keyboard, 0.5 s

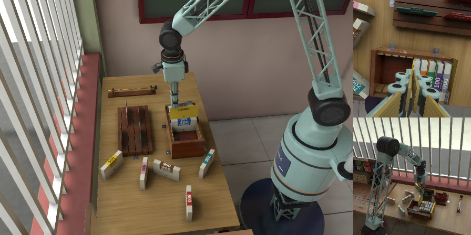R 13 920 1058, 6 100 1, -12 0 99, 1. Base. Camera 1156, 2 69 72, 100 -2 0

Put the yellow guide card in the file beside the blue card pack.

> d3 f8 q1 x1
